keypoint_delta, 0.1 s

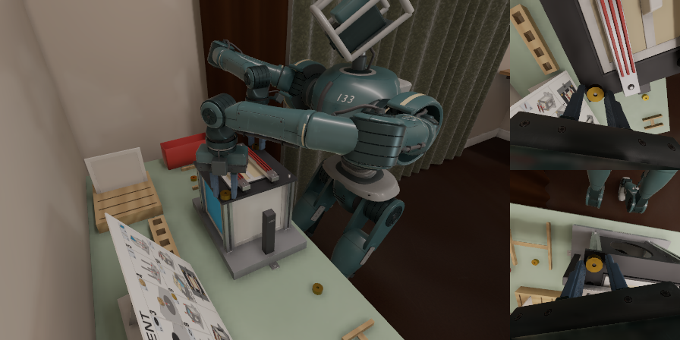R 4 424 820, -1 100 0, 77 1 -64, 33. L -75 425 564, 0 100 0, 99 0 -11, 33. Base. Camera 626, 0 54 84, 100 0 0

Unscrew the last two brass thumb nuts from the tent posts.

R499500499524500518479500486 L501500501488500472508500525 B500500500
